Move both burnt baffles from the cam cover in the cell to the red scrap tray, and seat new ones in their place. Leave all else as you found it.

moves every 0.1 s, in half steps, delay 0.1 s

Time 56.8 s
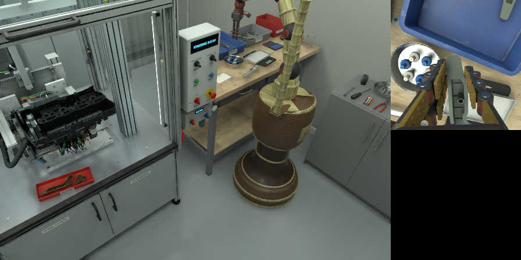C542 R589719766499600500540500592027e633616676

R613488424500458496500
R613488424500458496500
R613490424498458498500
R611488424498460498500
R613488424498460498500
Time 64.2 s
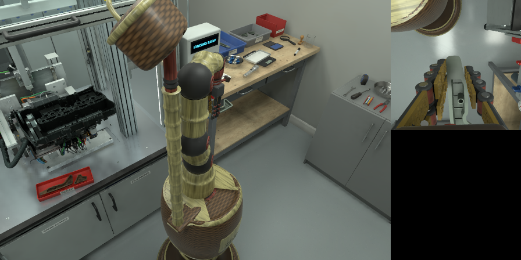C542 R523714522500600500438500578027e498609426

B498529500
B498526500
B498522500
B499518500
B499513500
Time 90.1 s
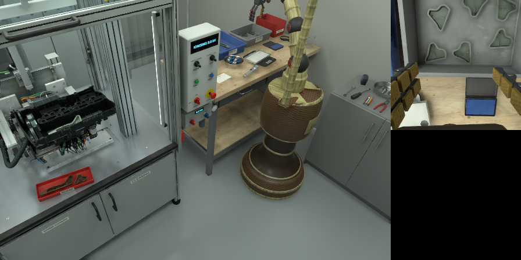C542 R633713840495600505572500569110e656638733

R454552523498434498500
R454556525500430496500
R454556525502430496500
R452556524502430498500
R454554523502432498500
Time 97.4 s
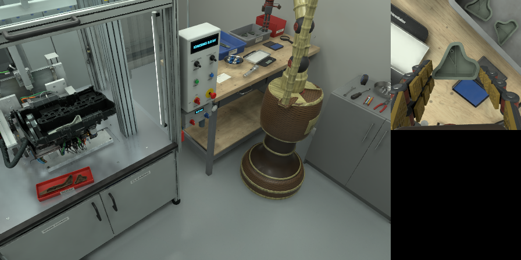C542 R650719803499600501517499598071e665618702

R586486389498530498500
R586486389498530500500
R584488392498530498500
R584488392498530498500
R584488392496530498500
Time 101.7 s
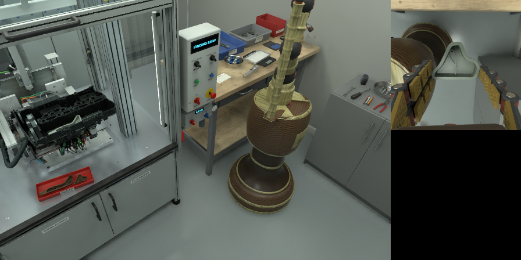C542 R672713698500600500575500566071e633609608

B498563501
B498565502
B498568502
B499570502
B499571501
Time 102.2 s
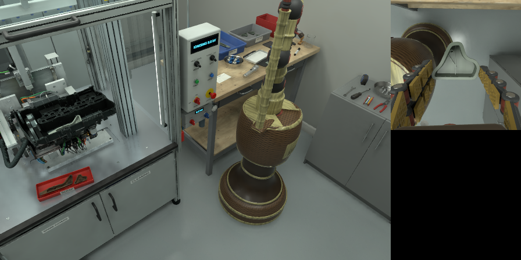C542 R647713672500600500574500567071e606609579

B499572501
B498573502
B498575502
B498575502
B498576502
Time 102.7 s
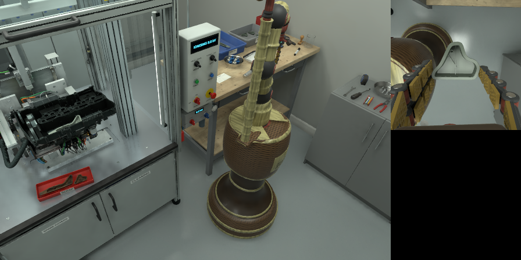C542 R622713645500600500574500567071e581609551

B498576502
B499576501
B499575501
B498575502
B498574502
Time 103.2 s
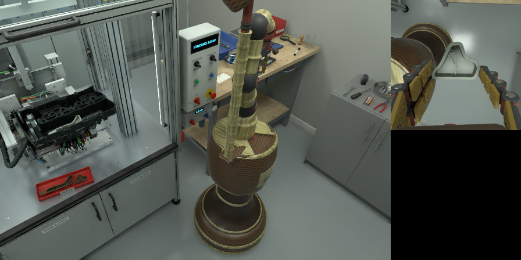C542 R595713616500600501574500568071e556609523

B499574502
B499573502
B498571501
B498569501
B499568501
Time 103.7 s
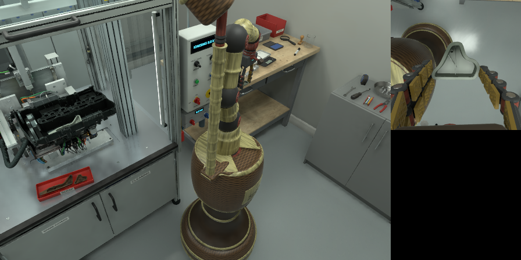C542 R570713589500600501573500568071e532609495

B499566502
B498563502
B498561502
B499559501
B499556501
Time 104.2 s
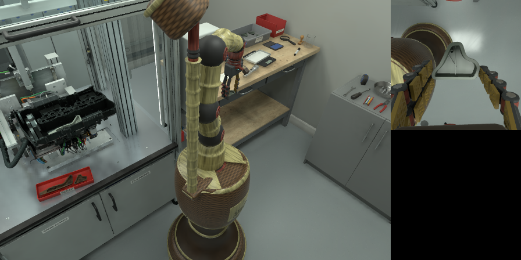C542 R549713564500600501573500569071e510609471

B499552501
B499549501
B499546501
B499543501
B499540501
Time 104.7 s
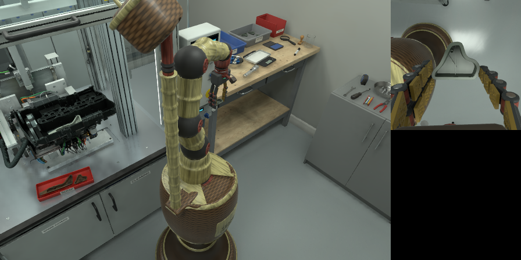C542 R531713545500600501573500569071e494609452

B499536501
B499532501
B500528501
B500525500
B500521500
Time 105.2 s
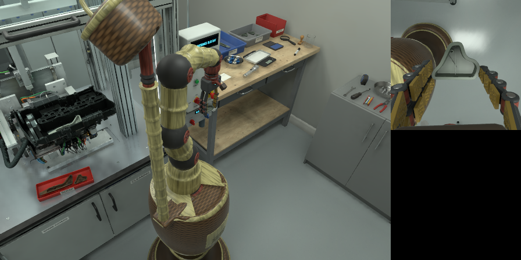C542 R520713532500600501572500569071e484609440

B499516500
B499512501
B500508500
hold
hold
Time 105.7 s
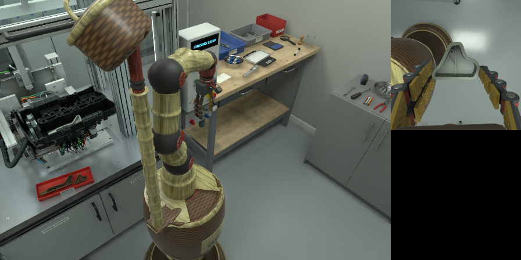C542 R516713527500600501572500569071e480609436

hold
hold
hold
hold
R484496499
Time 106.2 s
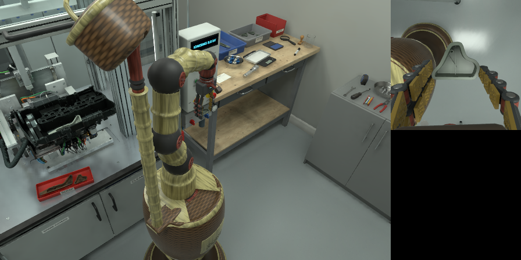C542 R516713528500600501572500569071e480609436

R464496503
R432494505
R406492507
R382492511
R371492513500502502500
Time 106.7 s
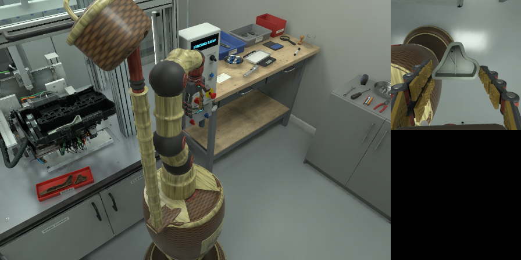C542 R501712529501600500573499569071e482609433

R367496520
R368498526
R368500530
R368500534
R368504534
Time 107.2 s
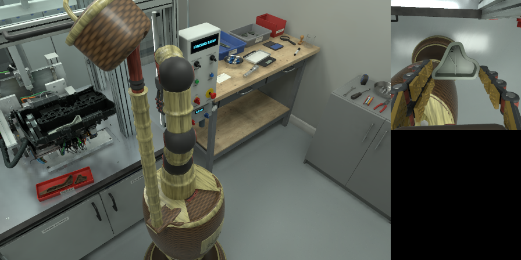C542 R463712536502600500573499568071e487608441

R368504534
R368504534500502504500
R368502534
R368502536
R368502536
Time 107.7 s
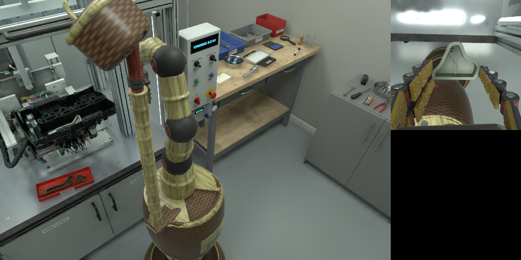C542 R429714545501600500574499567071e479609460

R368504536
R368504536
R368504536
R368504534502502504500
R368504536
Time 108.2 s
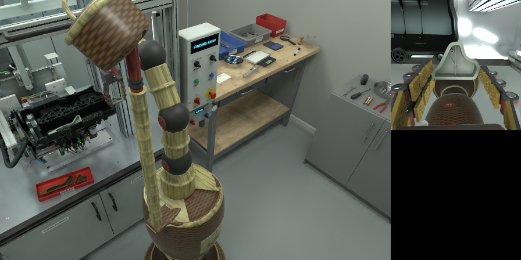C542 R395715554501600500574499567071e460614478

R370502536
R370502536500500502500
R368502536
R368504536500502502500
R370504536
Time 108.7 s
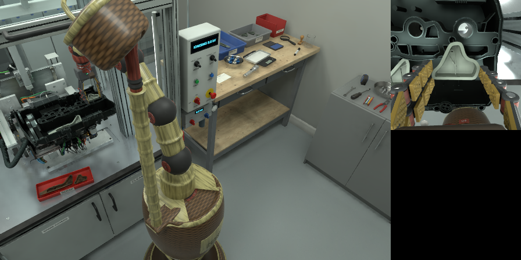C542 R362716562501600500575499566071e437627493

R380504535
R396504530
R424502524
R451500516
R481496509
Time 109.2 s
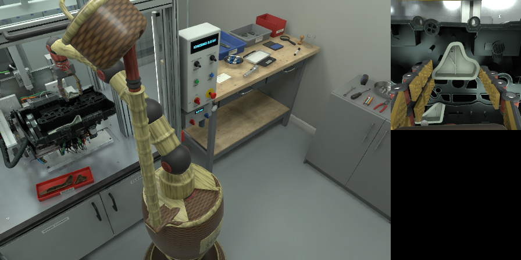C542 R337718569501600500575499566071e419644502

R496496502
hold
R504498500
hold
hold
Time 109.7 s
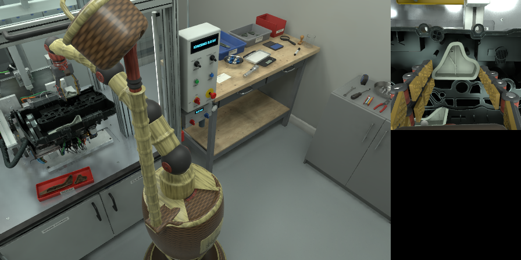C542 R336717569500600500575500566071e419645503

hold
R504496502
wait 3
R504500498
R502506496
R499512492
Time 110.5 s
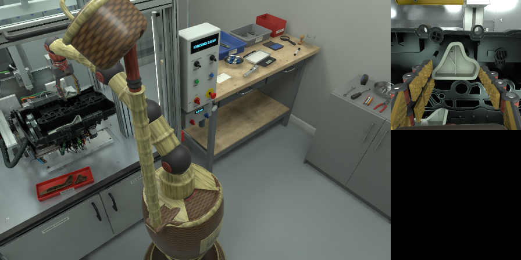C542 R336718569500600500575500566071e419645503

R497518492
R495522492
R498526494
R500524496
R502520498
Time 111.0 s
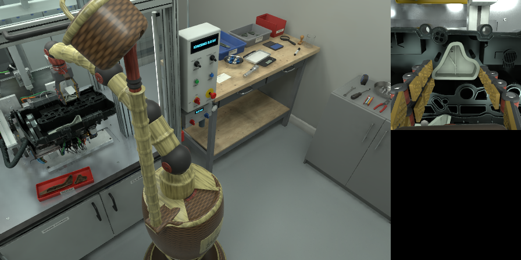C542 R335724568500600500575500566071e418646503

R502510498
R504506498
R504500500
hold
hold
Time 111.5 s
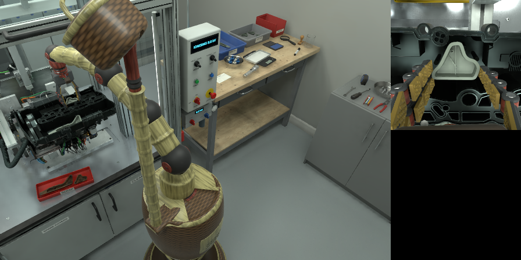C542 R335727568500600500575500566071e417647503

R504498500
R502502500
R502504500
R502506500
R502506500
R504508500
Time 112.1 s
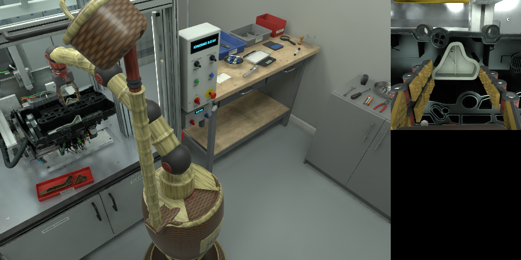C542 R334728568500600500575500566071e417647503

R502510500
R502510500
R502510500
R504498500
hold
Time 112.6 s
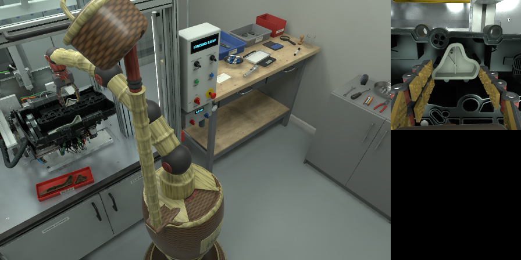C542 R334730568500600500575500566071e417648503

hold
R504494500
hold
hold
R504494500
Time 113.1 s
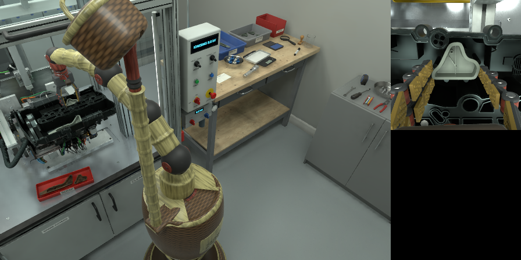C542 R334730568500600500575500566071e417648503

hold
R504490500
R504488500
R504484500500500502500
R504486500
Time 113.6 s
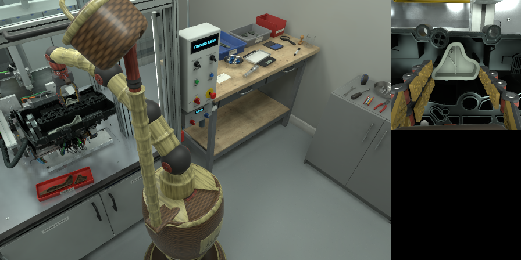C542 R334728568500600500575500566071e417647503

R504488500
hold
hold
R502496500
hold
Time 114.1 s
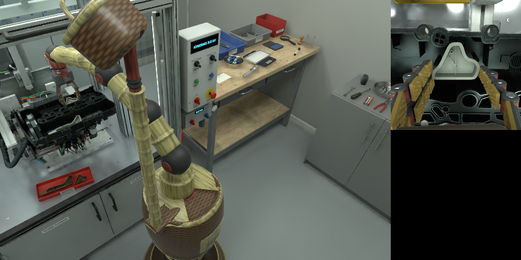C542 R334727568500600500575500566071e417647503

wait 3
R504496500498500500500
R504500498496500498500
R504502498496500494500
R504506500495500492500
R504508500494500494500
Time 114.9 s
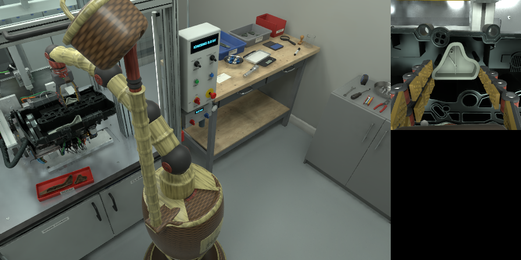C542 R334728567503600497575500566071e415650504

R504508500496502496500
R506506500
R504504498
R504506498
R502506500
